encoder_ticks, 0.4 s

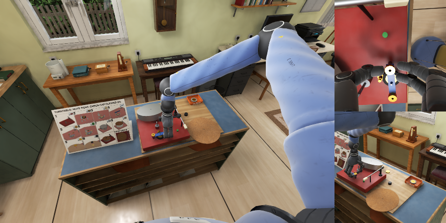R joints 97 25 -122 111 -58 -4 -10, 661 -69 951, 1 4 -100, -100 -5 -1, 27, tips 0 -25 158, 15 24 160, -15 25 160. Torso joints 875. Base. Head -7 46. Camera 138 -14 1692, 69 -8 -72, -12 -99 0
3151,2334,659,3309,1382,1998,1930,27,0,-25,158,15,24,160,-15,25,160,875,0,0,2048,1971,2569

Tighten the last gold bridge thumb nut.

3200,2308,598,3319,1437,2018,1416,27,0,-26,159,15,24,160,-15,24,160,869,0,0,2048,1971,2569
